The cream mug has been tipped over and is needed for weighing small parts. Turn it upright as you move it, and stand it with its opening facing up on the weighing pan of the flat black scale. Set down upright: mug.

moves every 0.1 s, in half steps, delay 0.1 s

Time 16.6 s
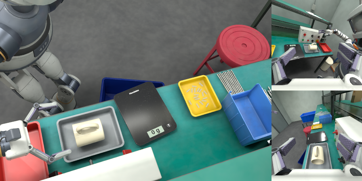C563 R466677309588528539534520408120e351674300 L499655416483520403407464509120e475674521

hold
R498504501492498499500
R498510504478494495496
R498516507461488490500
R496522511446482487492
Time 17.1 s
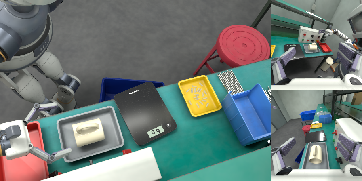C563 R466679310587530538537509408117e350674300 L499655416483520403407464509120e475674521

R493522513435478486500
R490522513429474485495
R490522510427472487500
R492520509429470485496
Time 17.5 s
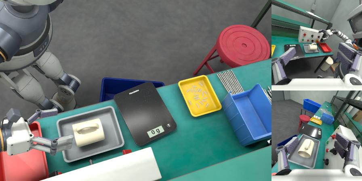C563 R464684312584540536552457426107e350675300 L499655416483520403407464509120e475674521

R493520508429468485500
R493522508430466487496
R495522507432464488500
R495520507432462488497
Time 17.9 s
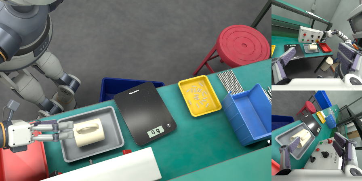C563 R463688314581548533558427465100e351676299 L499655416483520403407464509120e475674521

R495520507433462490500
R497520505433460490500
R498520504434458489500
R498522504436456490500
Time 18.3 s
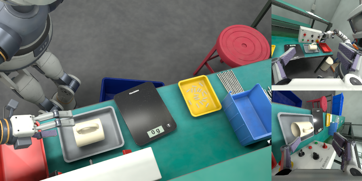C563 R462692315576558529552419528097e354677297 L499655416483520403407464509120e475674521

R497522505437454492500
R498520504437452492500
R499522506440452492500
R499524506440450492500
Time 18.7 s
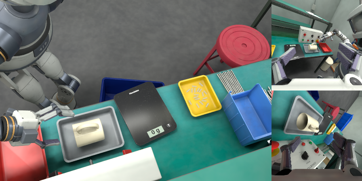C563 R462697316570566526528441575097e357677295 L499655416483520403407464509120e475674521

R501524504441448494500
R503524503442446495500
R504526505445448496500
R504526505449450497500
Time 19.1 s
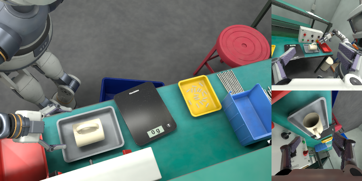C563 R462702317565573523497473596097e360677293 L499655416483520403407464509120e475674521

R505524503460460499500
R508520504473470499500
R505514503484484500500
R503506503493494501500
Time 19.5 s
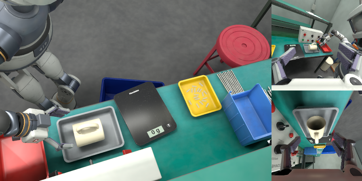C563 R464707318560578520470499595097e366677290 L499655416483520403407464509120e475674521

R500502500
hold
hold
R507508502
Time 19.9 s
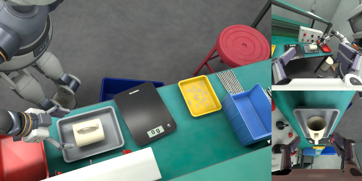C563 R464707318559578519469500595097e366677290 L499655416483520403407464509120e475674521

R518522506
R529540510
R538550513
R543556515
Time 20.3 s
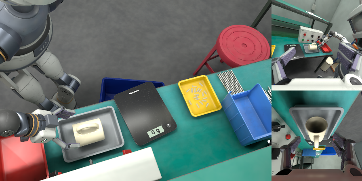C563 R469714320559578519469500595097e372677287 L499655416483520403407464509120e475674521

R544558516
R540554514
R534546511
R525534508
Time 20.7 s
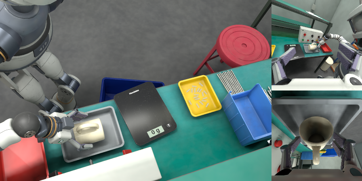C563 R478725323559578519469500595097e382680284 L499655416483520403407464508120e475674521

R517520505
R508510501
hold
hold
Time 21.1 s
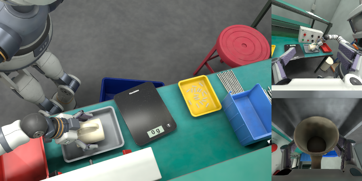C563 R480728323559578519469500595097e385681283 L499655416483520403407464509120e475674521

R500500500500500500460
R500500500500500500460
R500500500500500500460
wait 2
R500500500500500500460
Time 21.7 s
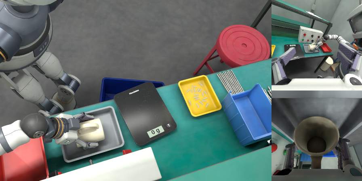C563 R480728323559578519469500595075e385681283 L499655416483520403407464509120e475674521

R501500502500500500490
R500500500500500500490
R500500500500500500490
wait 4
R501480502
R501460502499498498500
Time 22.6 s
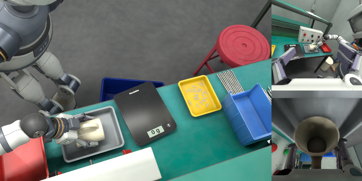C563 R480728323559578519469500595075e385681283 L499655416483520403407464509120e475674521

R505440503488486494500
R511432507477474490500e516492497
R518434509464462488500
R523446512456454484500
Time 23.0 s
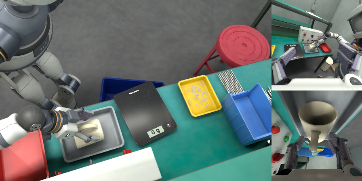C563 R481716324561577518458512590077e386679283 L499655416483520403407464509120e475675521

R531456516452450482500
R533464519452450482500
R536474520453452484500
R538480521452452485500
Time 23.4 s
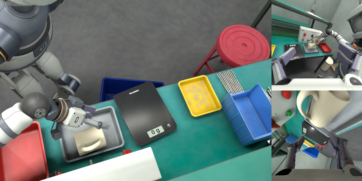C563 R488707328564576514434545560075e395676282 L499655416483520403407464509120e475675521

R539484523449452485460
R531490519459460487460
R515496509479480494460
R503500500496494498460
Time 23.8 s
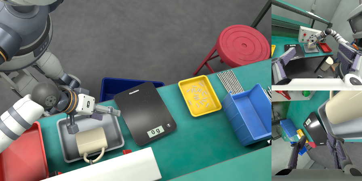C563 R495704332567573511426565519065e405673283 L499655416483520403407464509120e475675521

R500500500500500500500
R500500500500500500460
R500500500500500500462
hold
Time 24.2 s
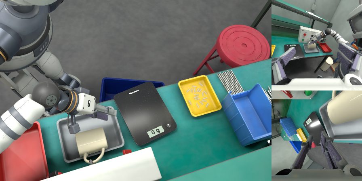C563 R495704332567573511426565519025e405673283 L499655416483520403407464509120e475675521

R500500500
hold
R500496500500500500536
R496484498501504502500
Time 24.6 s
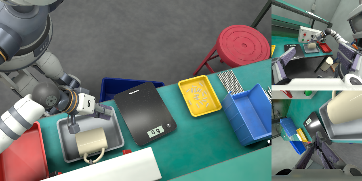C563 R495704332567573511426565519000e405673283 L499655416483520403407464509120e475675521

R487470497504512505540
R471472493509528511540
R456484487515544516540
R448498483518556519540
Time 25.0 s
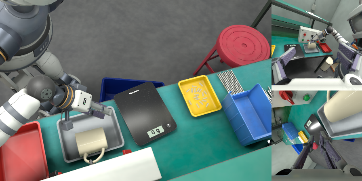C563 R490699331564576505427560532030e405670283 L499655416483520403407464509120e475675521

R447504481518562519540
R448506483517564517540
R448506483515564516522e513488503
R448504480513560513500
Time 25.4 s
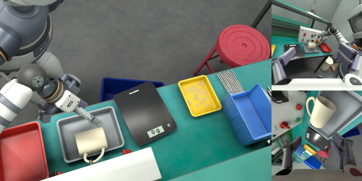C563 R479699327554584489443545568095e404666284 L499655416483520403407464509120e475675521

R451504478509556511500
R464510480505542506500
R479516484503528503500
R491512489
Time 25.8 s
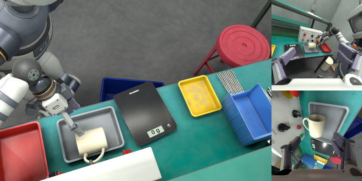C563 R471701322543587477470538587096e404664284 L499655416483520403407464509120e475675521

R496504495500504503500
hold
hold
R507518497
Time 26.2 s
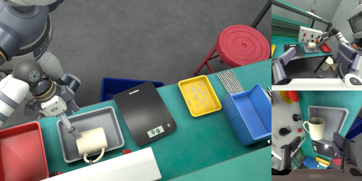C563 R470702322542588476471538588096e404664284 L499655416483520403407464509120e475675521

R517536492
R523550487
R527560483
R529566482
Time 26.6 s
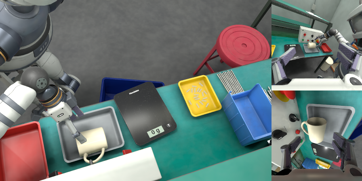C563 R474711319541588476471538588096e406669283 L499655416483520403407464509120e475675521

R530566483e512538498
R527556486
R523546487
R515534490
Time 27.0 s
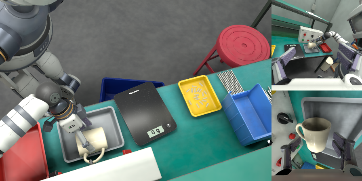C563 R480722317541588476471537588096e407674283 L499655416483520403407464509120e475675521

R511520494
hold
R502502499
hold
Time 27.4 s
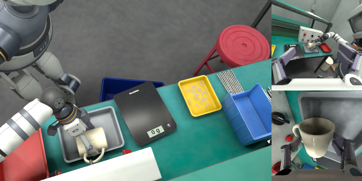C563 R481726315542588476471538588096e408676283 L499655416483520403407464509120e475675521

R500502500500502500460
R500500500500502500460
R500500500500500500460
hold
hold
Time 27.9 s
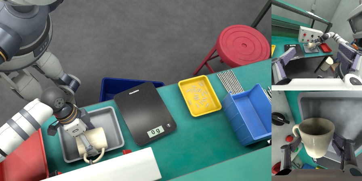C563 R481726315541588476471538588096e408676283 L499655416483520403407464509120e475675521

R500500500500500500460
R500500500500500500490
R500500500500500500490
R500500500500500500490
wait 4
R501482502
R503462503500498500500
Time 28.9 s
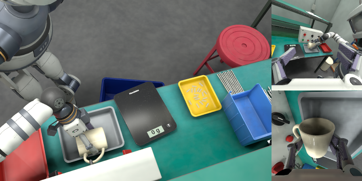C563 R481726315541588476471538588077e408676283 L499655416483520403407464509120e475675521

R507440505492486499500
R509428508483474498500
R518428513475460497500
R526438520466450496500e522478508
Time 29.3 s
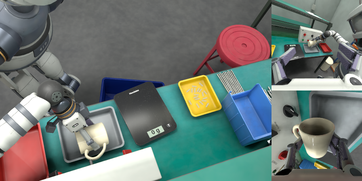C563 R482715316544586475463542583077e409671284 L499655416483520403407464509120e475675521

R533452525462448497500
R535462528460448499500
R538472531458448498500
R538482531456450500500
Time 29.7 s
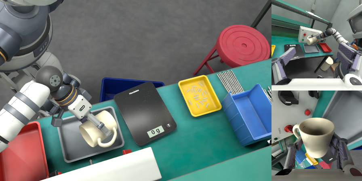C563 R489705321555579472438561550077e415666285 L499655416483520403407464509120e475675521

R539488533455452498500
R539490533453454499500
R538494534452454501500e542494517
R538498534450456502500
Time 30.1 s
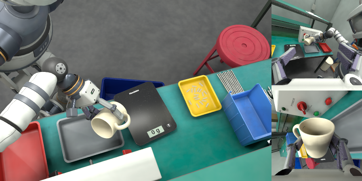C563 R497702328565569468428570504077e423662289 L499655416483520403407464509120e475675521

R536502532450458502500
R538500531450460502500
R539502533447462501500
R539504533446464503500
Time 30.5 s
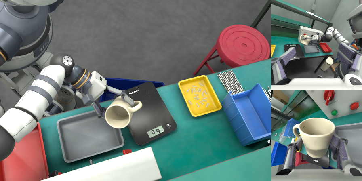C563 R505702335574558467433561457077e433660294 L499655416483520403407464509120e475675521

R540508534443466502500e551490541
R542510536443468502500e552492545
R544514539443470502500e554494551
R547518539444472504500
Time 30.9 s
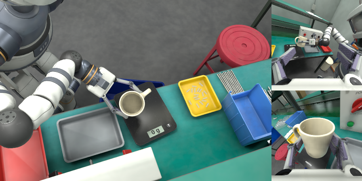C563 R514704342582545465448533422077e443657302 L499655416483520403407464509120e475675521

R543528537454480504500
R536536532466486502500
R522540521483492501500
R510534510
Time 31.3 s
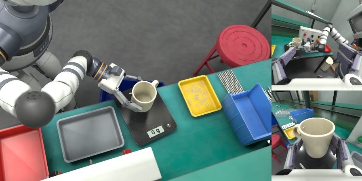C563 R524710350587534464462500408077e456658316 L499655416483520403407464509120e475675521

R501520502
R500508500
R500500500500500500500
hold
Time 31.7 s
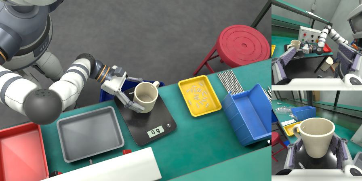C563 R525714351587534465462500407077e456659316 L499655416483520403407464509120e475675521

R499500498
R497512500e503514497
R497526500
R498532501e510514510
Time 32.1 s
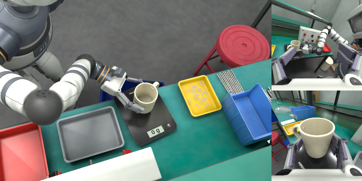C563 R525717351587534465462500407077e457662316 L499656416483520403407464509120e475675521

R498528501e512496521
R498522501
R498514501501500502500
R500506500
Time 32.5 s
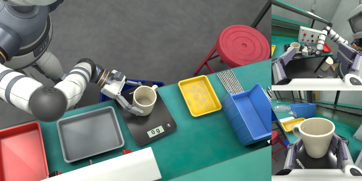C563 R524722351587534465462500407077e459662319 L499655416483520403407464509120e475675521

hold
hold
hold
R500502500501500502527
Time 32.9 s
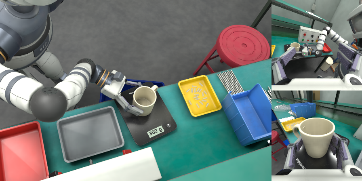C563 R524722351587534465462500407077e459662319 L499655416483520403407464509120e475675521

hold
hold
hold
hold
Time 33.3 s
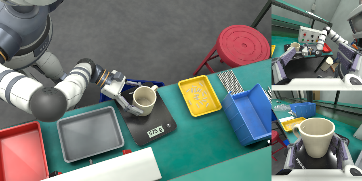C563 R524722351587534465462500407077e459662319 L499655416483520403407464509120e475675521

hold
R500500500500500500500
hold
R488494504
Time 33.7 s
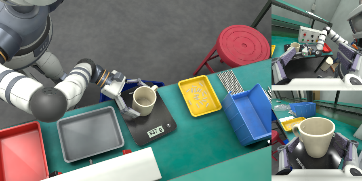C563 R524722351587534465462500407104e459662319 L499655416483520403407464509120e475675521

R470486511e501474514
R449474520e500456528
R431464530e500438544
R420458534e496426555
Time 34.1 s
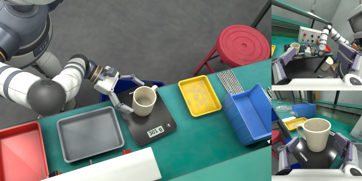C563 R517718354587534465463501407104e459657321 L499655416483520403407464509120e475674521

R418450532e490430554
R426452529e486436550
R444462522498502501500e487452541
R464472516
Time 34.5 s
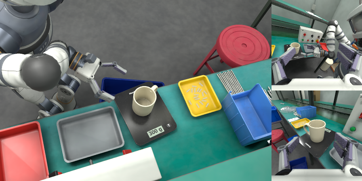C563 R500709360587534465463501407104e457643331 L499655416483520403407464509120e475675521

hold
hold
hold
hold
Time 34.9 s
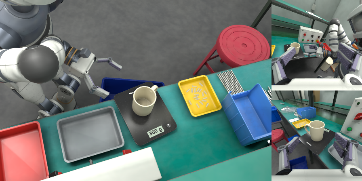C563 R498706362587535464462500407104e456639335 L499655416483520403407464509120e475674521

hold
hold
hold
hold
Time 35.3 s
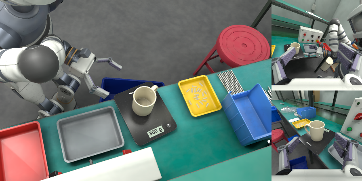C563 R498706362587535464462500408104e456639335 L499655416483520403407464509120e475674521

hold
hold
hold
hold
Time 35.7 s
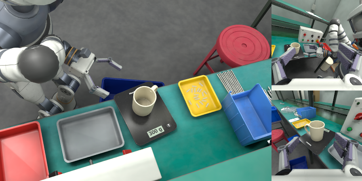C563 R498706362587535464462500408104e456639335 L499655416483520403407464509120e475674521

done
